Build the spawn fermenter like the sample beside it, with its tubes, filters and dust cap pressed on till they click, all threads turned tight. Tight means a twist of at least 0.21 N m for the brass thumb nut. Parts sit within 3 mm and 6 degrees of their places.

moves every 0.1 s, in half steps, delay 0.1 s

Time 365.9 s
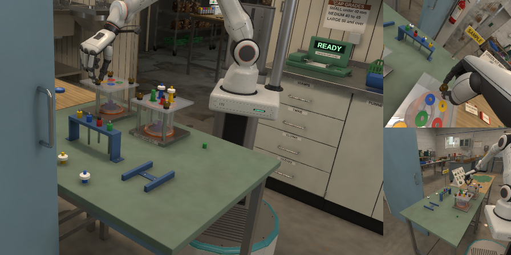C522 R415611634499600501440500420010t518545676i524589678m510564599r486559588l469558580e522495666

Rt503497500i499503500
Rt502495500i499505500
Rt498497500i502503500
Rt490500500i509500500
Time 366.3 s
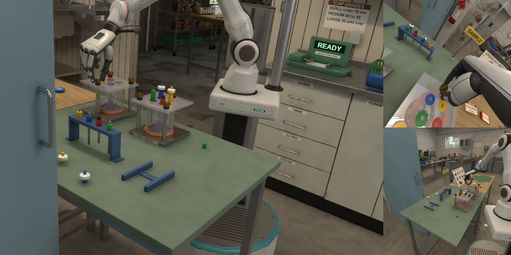C522 R416611634499600501440500420016t522541677i522592678m510564599r486559588l469558580e522495666

Rt482505500i515495500
Rt482510500i516491500
Rt489510499i510491499
Rt499510499i502491499
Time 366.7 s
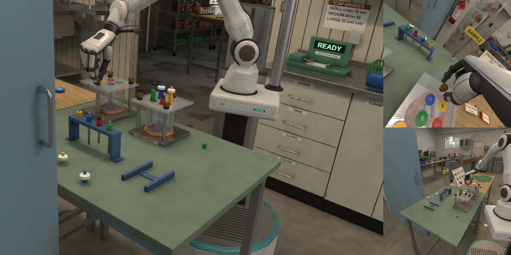C522 R416611634499600501440500420010t504545677i537588678m510564599r486559588l469558580e522495666

Rt506509499i496491498
Rt508508499i494491498
Rt507504500i495494498
Rt507503500i495495498
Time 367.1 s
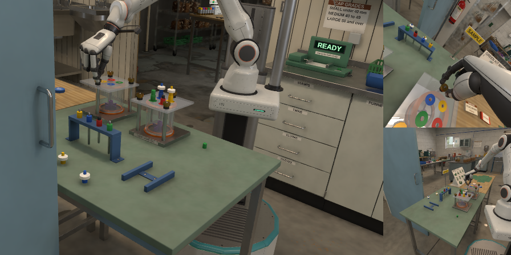C522 R416611634499600501440500420000t504555676i539581678m510564599r486559588l469558580e522495666

Rt509502500i495496498
Rt511502499i494496498
Rt512502498i492496497
Rt513504498i492495497
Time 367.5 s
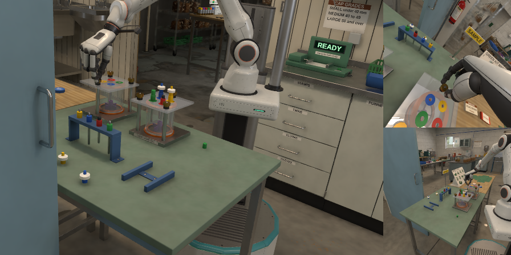C522 R416611634499600501440500420002t507551677i535584678m510564599r486559588l469558580e522495665

Rt513505498i492494497
Rt511507498i494493498
Rt509508498
R504498499t504498500i498501500
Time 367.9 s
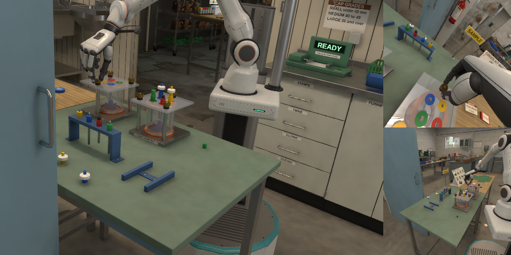C522 R415611634499600501440500420009t518546676i523589678m510564599r486559588l469558580e522495666

Rt503495500i499504500
Rt502495500i500504500
Rt494498500i506502500
Rt485503500i513498500
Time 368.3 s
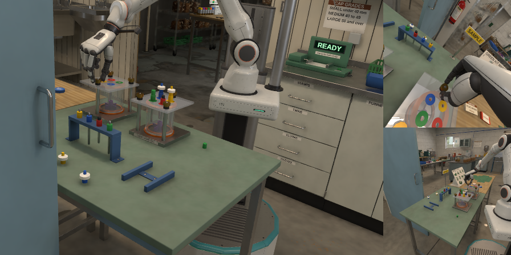C522 R416611634499600501440500420015t521541676i522592678m510564599r486559588l469558580e522495666

Rt481508500i517492500
Rt486510500i513490500
Rt495510499i505491499
Rt504510499i498491498
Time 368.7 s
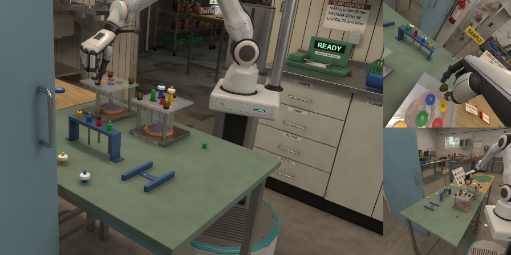C522 R416611634499600501440500420006t502547677i540586678m510564599r486559588l469558580e522495666

Rt508509499i495491498
Rt508504500i495494498
Rt507503500i495495498
Rt508502500i495496498
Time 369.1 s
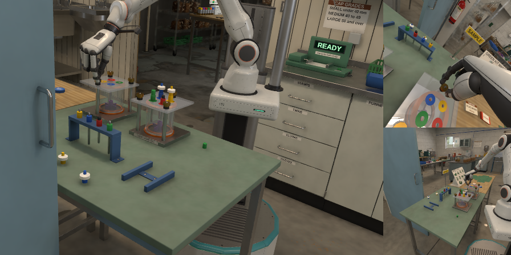C522 R416611634499600501440500420000t504554676i538581678m510564599r486559588l469558580e522495665

Rt510502499i494496498
Rt512502499i493497498
Rt514503499i492496498
R501498501t515504499i492495498
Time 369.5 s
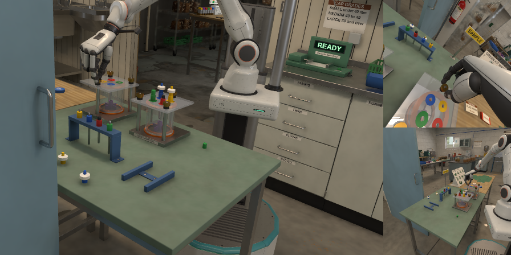C522 R416611633499600501440500420004t508550676i532586678m510564599r486559588l469558580e522495665

Rt514505498i492494497
Rt512507498
Rt508507498i498492498
Rt506502499i500498499
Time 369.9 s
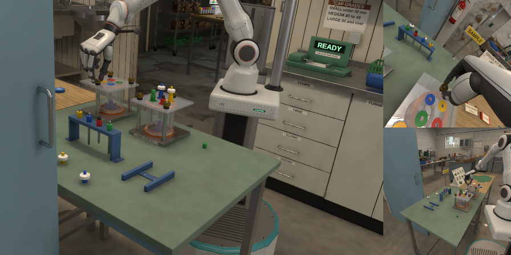C522 R415611634499600501440500420009t517546676i522588678m510564599r486559588l469558580e522495666

Rt505496500i499504500
Rt504494500i499505500
hold
Rt500498500i500502500
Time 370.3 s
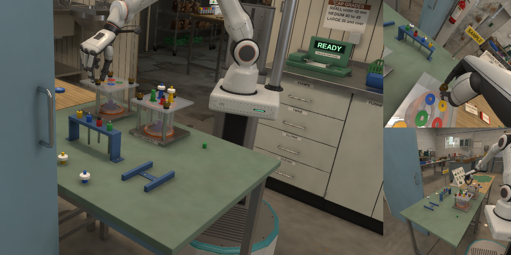C522 R416611634499600501440500420015t521541676i521592678m510564599r486559588l469558580e522495666

Rt499499500i501501500
hold
Rt501500500i499500500m500500501
Rt500500501i499500500m499500503r500499504l500499502
Rr500498505l500500502
Rt500499500m499500503l500500502
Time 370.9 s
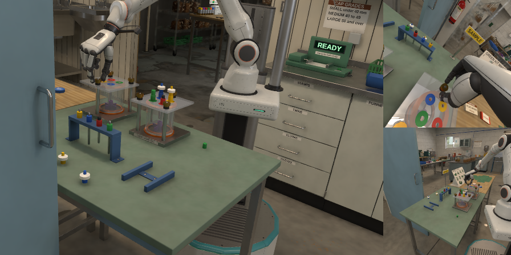C522 R416611634499600501440500420018t521540677i521594678m509563601r486558590l469557581e522495666

Rt500499500m500500503r500500502l501499502
R503496500r500500501
Rm500499502
R503494500l501499501
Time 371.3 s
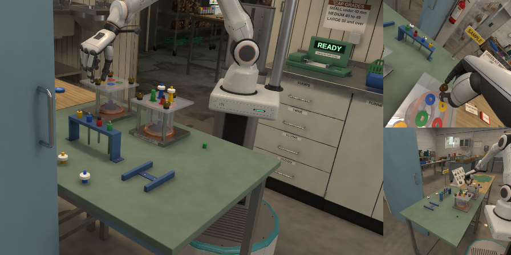C522 R416611634499600501440500420018t521539677i521594678m509563604r486557594l469556583e522495666

R501496499m500499501
hold
hold
hold
R503488500
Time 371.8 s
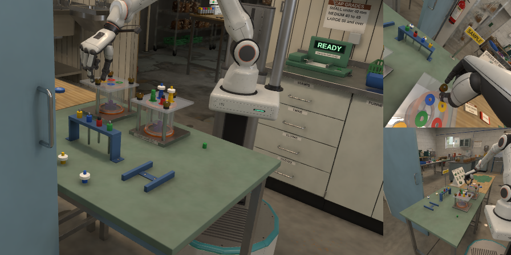C522 R416611634499600501440500420018t521539677i521594678m509562605r486557594l470556584e522495665

R503480500
R503484500
hold
hold
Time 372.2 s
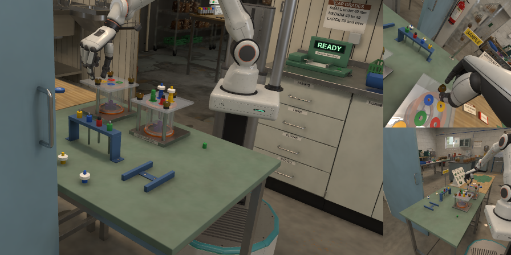C522 R416608634499600501440500420018t521539677i521594678m509562605r486557594l470556584e523494666

hold
Ri500501500
Rt500494501i500507501m499500506
Rt500478503i500525503m498505529
Rt500466502i507538502m497534559
Rt500456498i510541499m498568563
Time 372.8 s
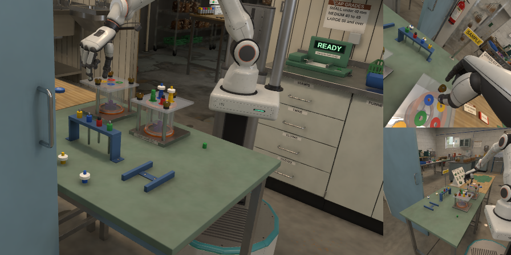C522 R416608634499600501440500420055t521518680i523620681m507569640r486557594l470556584e523494666

Rt501467496i507521498m500577538
Ri506514497m503551511
Rt500493498m503524499
Ri503509497m502508499
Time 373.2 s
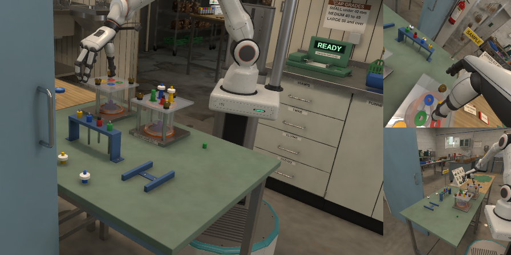C522 R416608634499600501440500420136t522485676i533644679m509646678r486557594l470556584e523494666

hold
R503496500t500506501i500501499m500498500
R503482500t500512501i500497499m500492500
R501462499t500516501i500493499m500487500
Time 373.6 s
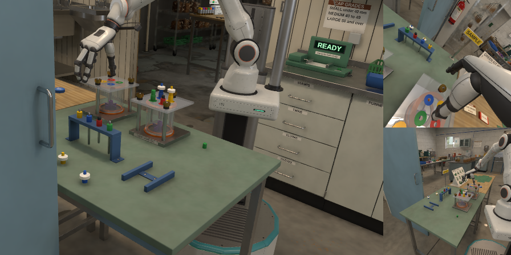C522 R416607634499600501440500420132t522491676i533642679m509646678r486557594l470556584e524494666

R508454482500498500500t500513500i500493499m500487500
R516460458500496500500t500513500i500491499m500487500
R526482430500496500500t500514500i500489500m500487500
R531500412500496500500t500515500i501488500m500488500
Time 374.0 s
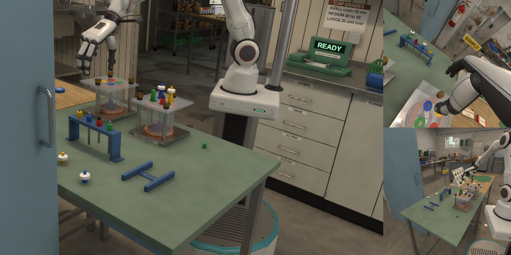C522 R418599625499600501441500419098t522509676i533629678m509628678r486557594l470556584e528491663

R535512405500494500500t500513500i501488500m500488500
R535514402500494500500t500510500i500488500m500488500
R535512405499494499500t500509500i500488500m500488500
R537514404497494500500t500508500i500488500m500488500
